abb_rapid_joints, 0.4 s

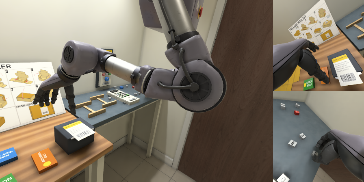R joints -29 16 100 -23 -77 103, 220 -463 51, 0 0 -100, 1 -100 0, 29, tips 15 25 125, 22 69 126, 5 69 126, -11 40 66, -27 38 59. L joints -42 14 139 3 -60 12, 259 299 188, 0 0 -100, -100 0 0, 96, tips 15 12 123, 26 -105 124, 5 -106 125, -16 -106 122, -40 -102 103. Torso joints 698. Base. Camera -161 618 443, 38 -87 -32, -89 -43 13
T_ROB_R: MoveAbsJ [-28.6,15.8,100.4,-23.5,-76.9,103.3], vmax, fine, tool0;
T_ROB_R: g_MoveTo 29.2;
T_ROB_R: Set_thumb [15.2,24.6,124.6];
T_ROB_R: Set_index [22.4,68.9,125.8];
T_ROB_R: Set_middle [5.0,68.6,125.5];
T_ROB_R: Set_ring [-11.3,40.1,65.7];
T_ROB_R: Set_little [-27.0,37.5,59.4];
T_ROB_L: MoveAbsJ [-41.9,13.7,139.1,3.1,-59.9,12.0], vmax, fine, tool0;
T_ROB_L: g_MoveTo 96.0;
T_ROB_L: Set_thumb [15.0,12.0,123.1];
T_ROB_L: Set_index [25.9,-105.4,124.4];
T_ROB_L: Set_middle [5.0,-106.2,125.3];
T_ROB_L: Set_ring [-16.1,-106.3,121.7];
T_ROB_L: Set_little [-39.7,-102.0,103.2];
Set_torso [698.3];
Set_base [0.0,0.0,0.0];

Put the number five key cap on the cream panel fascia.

T_ROB_R: MoveAbsJ [-29.4,16.3,98.2,-23.6,-74.0,104.3], vmax, fine, tool0;
T_ROB_R: g_MoveTo 28.9;
T_ROB_R: Set_thumb [15.2,25.1,125.0];
T_ROB_R: Set_index [22.5,68.9,125.8];
T_ROB_R: Set_middle [5.0,69.2,125.4];
T_ROB_R: Set_ring [-11.4,40.1,65.8];
T_ROB_R: Set_little [-27.0,37.5,59.5];
T_ROB_L: MoveAbsJ [-41.9,13.5,139.0,3.0,-59.8,11.8], vmax, fine, tool0;
Set_base [0.1,0.0,0.0];
